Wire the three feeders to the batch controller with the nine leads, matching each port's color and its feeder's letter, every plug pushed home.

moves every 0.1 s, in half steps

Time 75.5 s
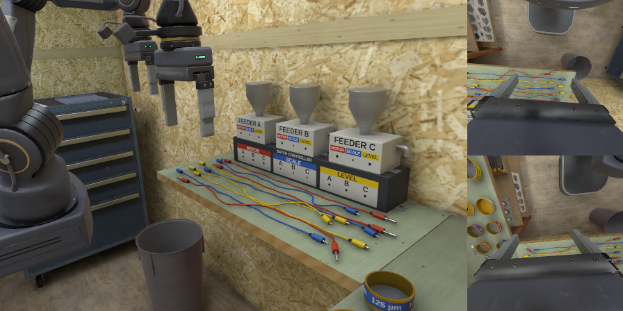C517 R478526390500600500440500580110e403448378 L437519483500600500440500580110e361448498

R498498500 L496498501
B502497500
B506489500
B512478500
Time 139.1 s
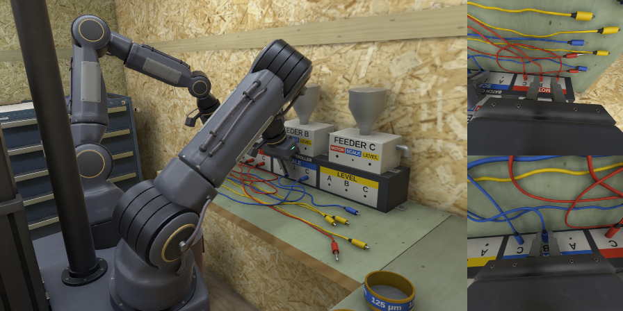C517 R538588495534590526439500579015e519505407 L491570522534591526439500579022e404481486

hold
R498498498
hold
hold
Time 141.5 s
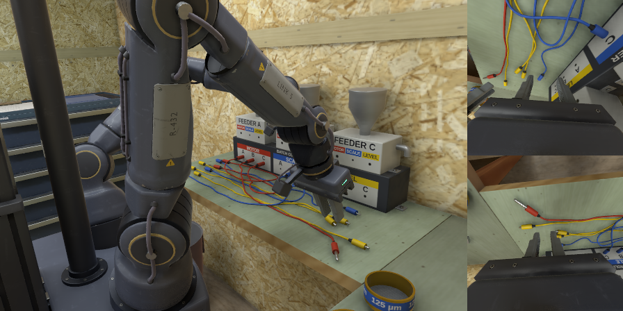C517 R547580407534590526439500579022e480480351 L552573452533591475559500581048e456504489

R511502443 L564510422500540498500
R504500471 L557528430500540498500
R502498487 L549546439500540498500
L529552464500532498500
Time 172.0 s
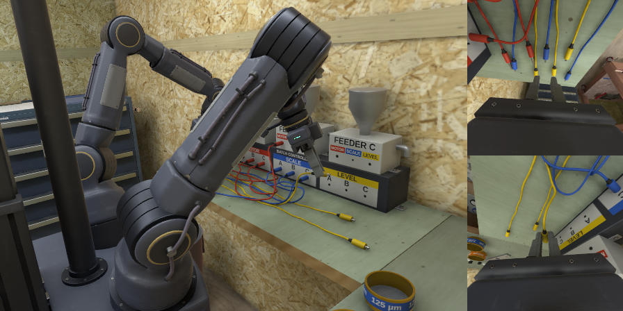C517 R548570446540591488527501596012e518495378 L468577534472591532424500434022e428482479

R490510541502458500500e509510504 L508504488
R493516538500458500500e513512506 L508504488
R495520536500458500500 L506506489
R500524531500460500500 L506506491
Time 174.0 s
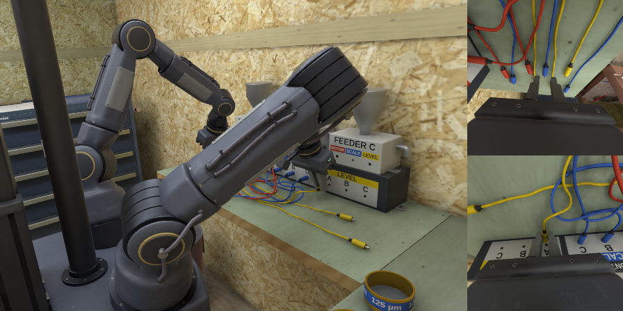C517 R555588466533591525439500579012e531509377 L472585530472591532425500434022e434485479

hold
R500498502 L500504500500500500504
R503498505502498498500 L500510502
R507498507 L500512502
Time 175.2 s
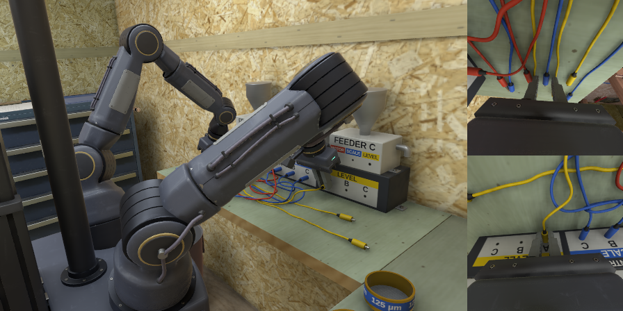C517 R558588468533591526438500579012e532511379 L472592530472591532425500434026e439487480

R502498502502500498510 L500504500
R500498502
hold
hold
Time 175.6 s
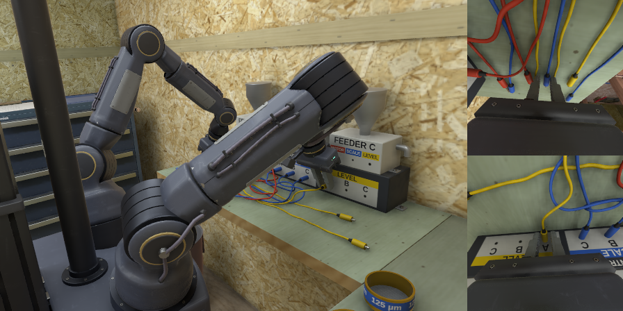C517 R558588469534590526438500579022e532510379 L472592530472591532425500434020e439487480

hold
L498502498
L498504498
L498504498
L498506498
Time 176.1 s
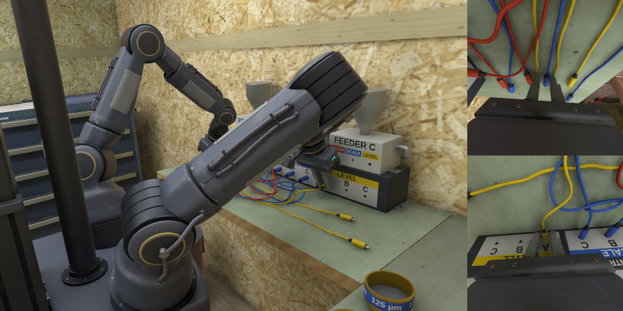C517 R558588469534590526438500579022e532510379 L472593530472590532425500434020e439487480

hold
L498506498500500500480
hold
hold
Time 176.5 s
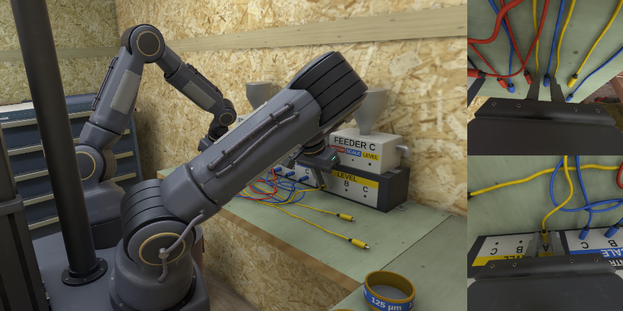C517 R558588469534590526438500579022e532510379 L472593530472590532425500434018e439487480

hold
hold
hold
hold
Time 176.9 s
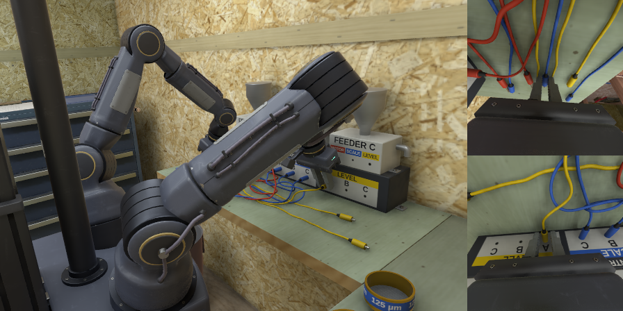C517 R558588469534590526438500579022e532510379 L472593530472590532425500434011e439487480

hold
R490486492 L500488498
R483474485500502500500 L501468496500504498500
R480468480500506500500e488482482 L511446486500514498500
R482474479500512500500 L520436476500526500500
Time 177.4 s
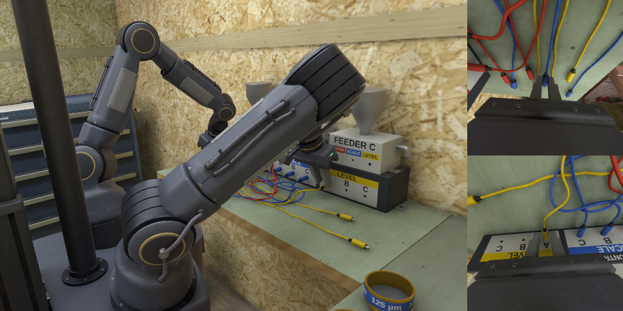C517 R556584466534590526439500580022e530507377 L473587529474591533422501437011e435485478

R487478474500520500500 L532434467500536502500
R489480474500528500500 L536440464500542500500
R490480471500534500500 L539446460500542500500
R490482469500540500500 L540452457500540500500
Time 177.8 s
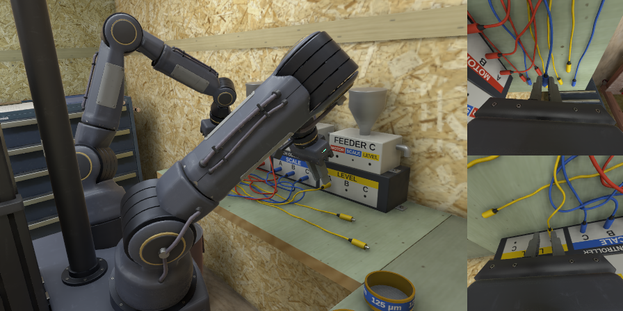C517 R554580461539590519455500589022e526503375 L480575522484591539408500460011e427481475

R493484467500542500500 L546458452500542500500
R495486466500542500500 L549462450498542500500
R499488465500542500500 L549468448500542500500
R501492463500542500500e494496501 L549470448500540500500
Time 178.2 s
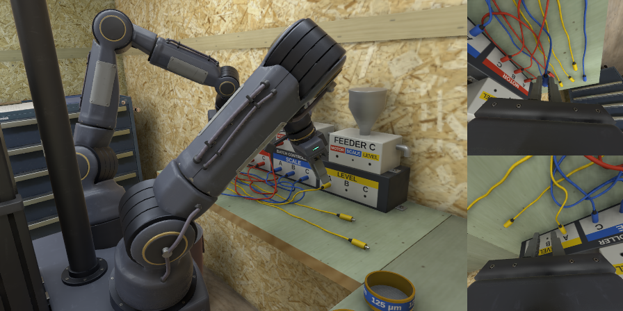C517 R553577454543590507483500599022e523499376 L490567512495591542401500489011e424479473

R505496462500542502500 L550472445500542500500
R507498464500540502500 L550472445498542500500
R509500466500540500500 L550476443500540500500
R509502466500542500500 L552480443500540498500
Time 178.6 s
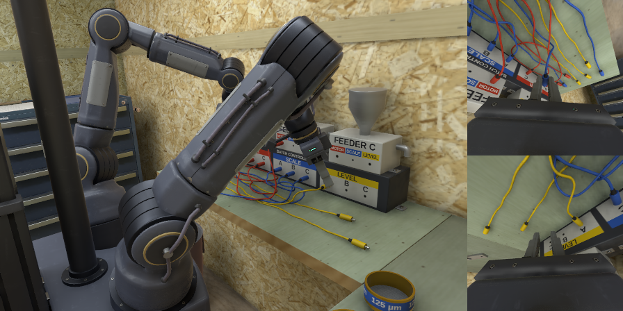C517 R554577447542590495513500599022e522498376 L501561501507591541402500518011e424479471

R511504465500542500500 L553486440500542500500
R513504465498542500500 L554490442500542500500
R512506467498542500500 L556498442500542500500
R512508467500542500500 L559506450498542498500
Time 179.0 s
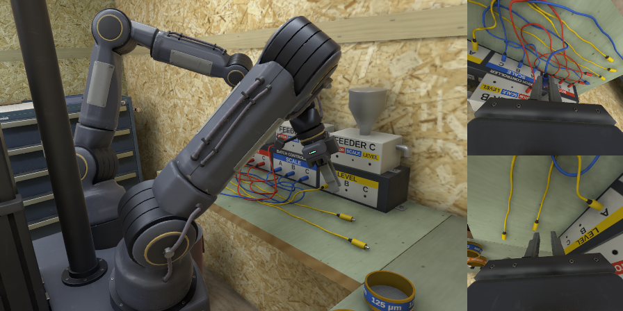C517 R557578440538591482542500591022e522498378 L513560489519591538412499547011e428480469

R510510469500540500500e511510504 L564512473498542498500
R510510469500540500500e513512504 L567516497500542500500
R509516474500534500500 L562518516500540500500
R508520476500526500500 L552516526500538498500
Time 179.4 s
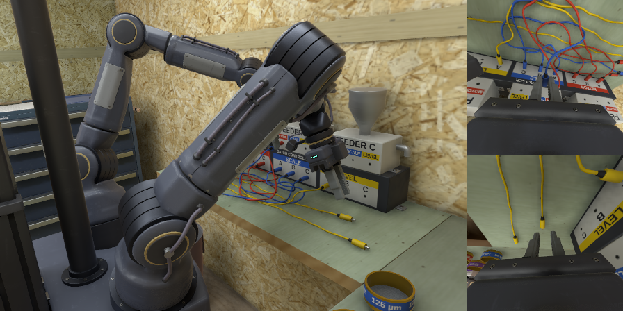C517 R560581434532591473565500576022e524500379 L526563487528591530429499570011e435483472

R505522483500516500500 L541514531500528498500
R502522491500508500500 L529510525500514498500
R499516496500504500500 L517506513
hold
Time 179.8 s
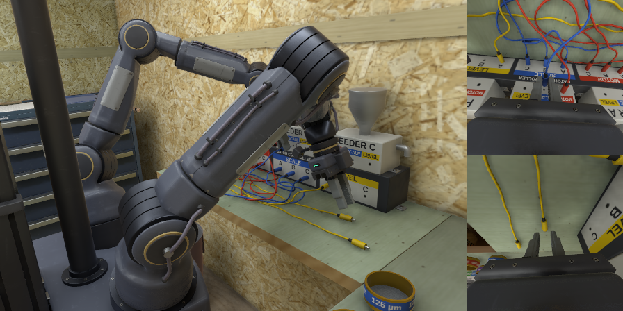C517 R561585432530591470571500571022e525502379 L533566492533591525439500579011e439486476

L498498500
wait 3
R498498500
R498498502 L496498501
hold
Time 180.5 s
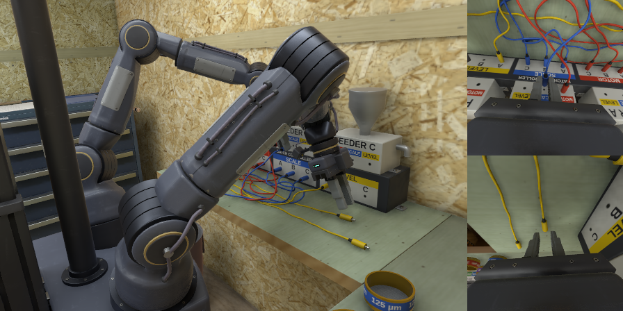C517 R561585432530591470571500571022e525502379 L533565492533591526438500579011e439486476

hold
L498500500
hold
L500498502
L503496504
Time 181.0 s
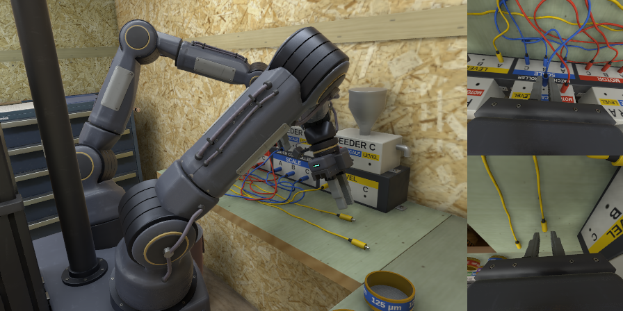C517 R561585432530591470571500571022e525502380 L533565492533591526438500579011e439486476

L505496505
L507496507
L508498509
L507498507
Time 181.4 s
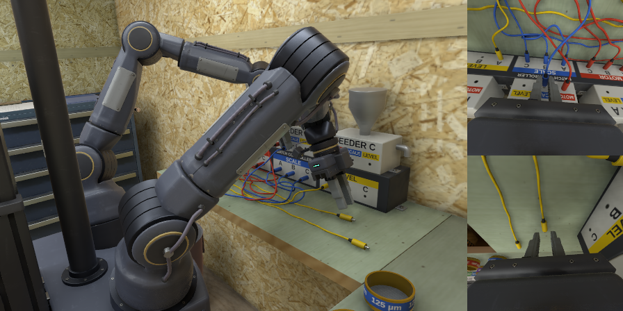C517 R561585432530591470571500571022e525502380 L535565493533591525438500579011e441487477

L505500507502502500500
L503500504
hold
hold
R498506500 L505500507
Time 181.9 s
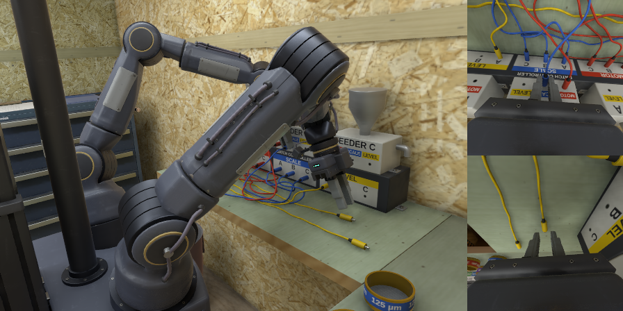C517 R561585432530591470571500571022e525502380 L536565494533591526439500579011e441488477

R498514500500498500500 L514498511500500498500
R498518500 L517498515502500498500
R498516498500496498500 L513498512503500495500
R498518500 L513498512
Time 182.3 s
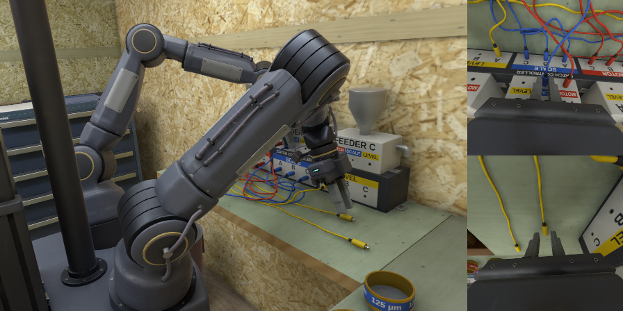C517 R560589432530591470570500572022e526503380 L537565495533591526439500579011e443489477

R498520500
R500520502 L507498507501500496500
R500518500 L503498505502500498511
R500510500 L503498504
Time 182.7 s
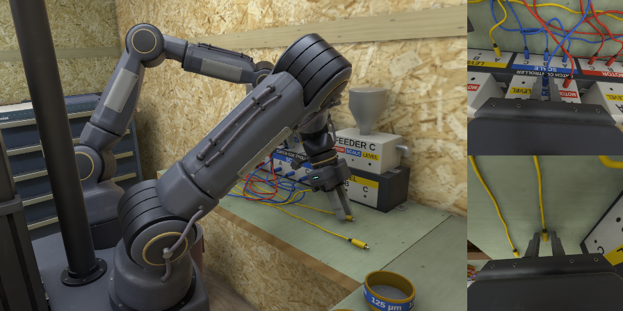C517 R561593432531590471569500572022e527504381 L537565495533591526439500579011e443489477

hold
L500500500500500498500
hold
hold
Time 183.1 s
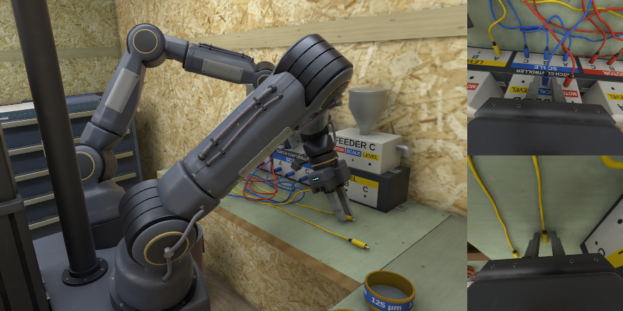C517 R561593432531590470569500572022e527504381 L538565496534591526439500579022e443489477

hold
R498500500500500500478
hold
hold
hold
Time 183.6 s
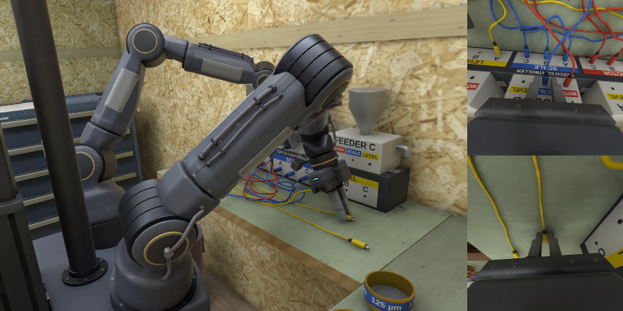C517 R560593432531590470569500572012e527504381 L538565496534591526439500579022e443489477

hold
hold
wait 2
R498486500500498500500 L486484493
R498472500500496500500 L473472487500498500500
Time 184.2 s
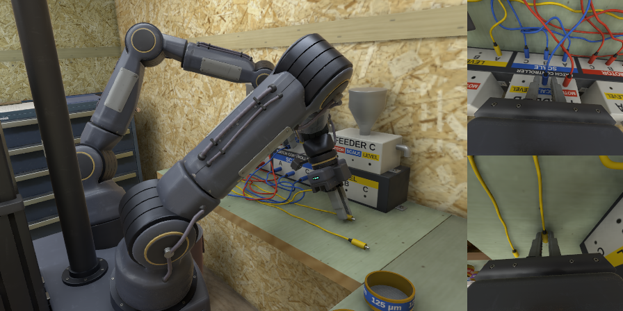C517 R561592432531590471569500573012e527504381 L537563495534591526439500579022e442488477

R496462503500488500500e491490485 L447466490500490500500
R495466507500478500500e493490483 L429474502500480500500
R496470509500468500500 L417482512500468500500
R494470513500462498500 L414490519500460500500
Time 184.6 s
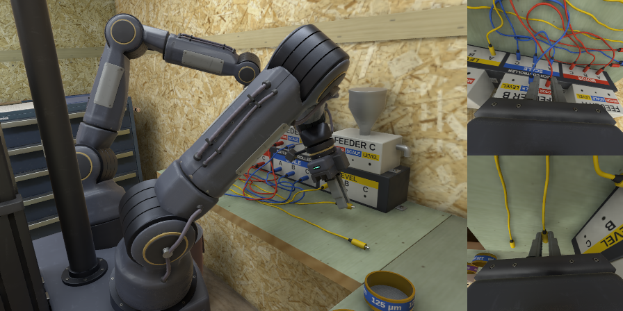C517 R560585434535591476555500583012e525501378 L523559495529590531427500568022e432483475

R493472514500458500500 L414498527500458500500
R491472516500458500500 L415500535500458500500
R489474518500458500500 L421504542500458500500
R488478521500458500500 L426508549500458502500
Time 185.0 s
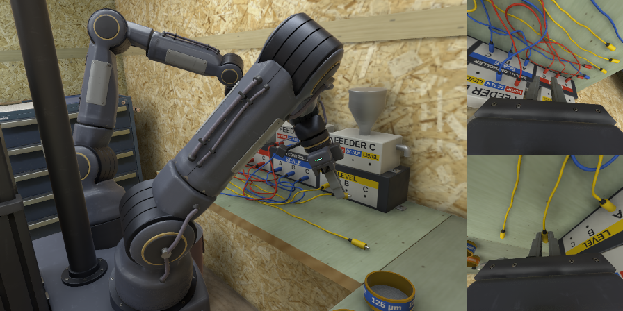C517 R558580437541590488528500596012e521498374 L506559503519590538410501543022e422479474

R484484524500458500500 L434514556500458502500
R483490528502458500500e499500486 L437518561500458500500
R485500529502458500500e506506487 L441520563500458500500
R487506529500458500500 L441520563500458500500
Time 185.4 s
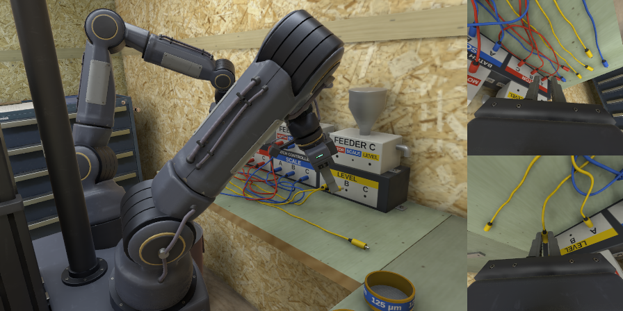C517 R556579443543591501499500600011e520497370 L494563515507591542401500515022e419479475

R493512526500458500500 L443520562500458500500
R499516527500458500500 L441518565500458500500
R507518523500460500500 L443518562500458500500
R510518520500460500500 L445518560500460500500
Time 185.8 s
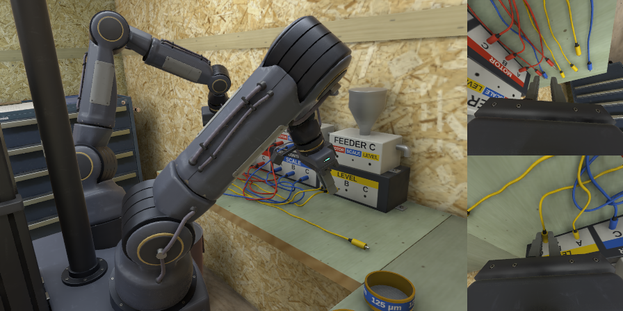C517 R556583448540591513469500595012e522499369 L482567529494591542401501485022e420480477

R514518518500458500500 L441520561500458502500
R514518518502460500500e523526483 L443520560500458502500
R516516517502462500500 L444524558500458500500
R518514517500466500500 L446530558500460500500
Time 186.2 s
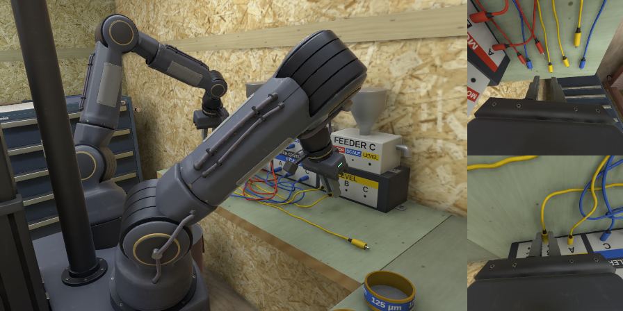C517 R560586452535591524444500583011e526504366 L471572541482591538410500456022e423481481

R520510518500478500500 L451542550500460500500
R518506519500490500500 L461554538500462500500
R513502512 L474556523502470500500
L487548509502484500500
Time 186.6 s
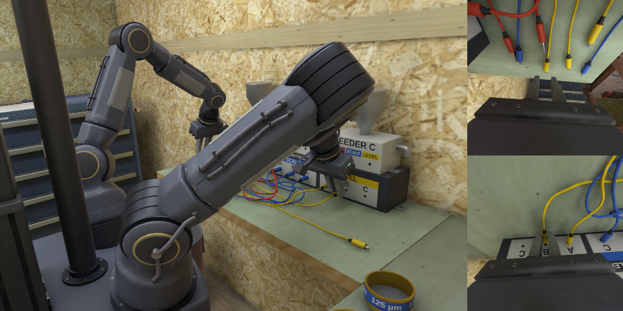C517 R563588455533591526438500579012e530507367 L464583548473590533423500437022e430485485

L494528501500494500500
hold
R498500498
hold
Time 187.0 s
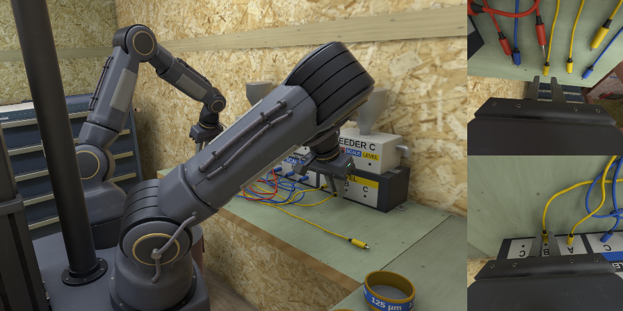C517 R563588455533591526438500579012e530507367 L464585548472591532424500435022e433487486

hold
hold
L500500498
hold
L500498498
L500498498
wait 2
R502498502
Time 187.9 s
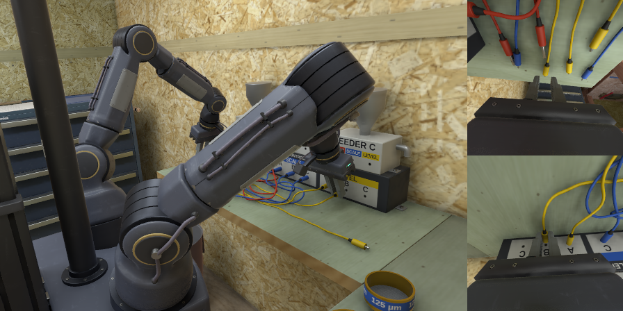C517 R563588455533591526438500579012e530507367 L464585548473591532423500436022e433487486

R507496503
R507496505
R507498507
R509498506
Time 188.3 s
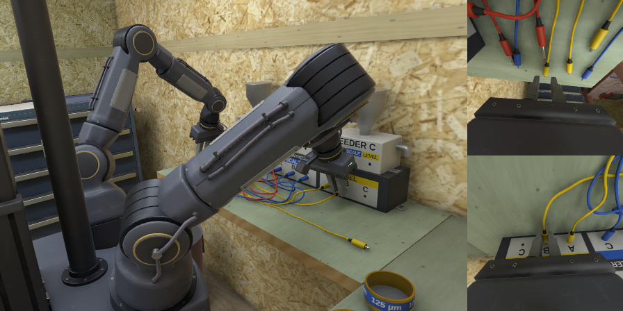C517 R564588456533591526438500579012e530508368 L464585548472591532423500436022e433487486

R512498508502500498500
R514496511
R517496515503500495500
R514496511
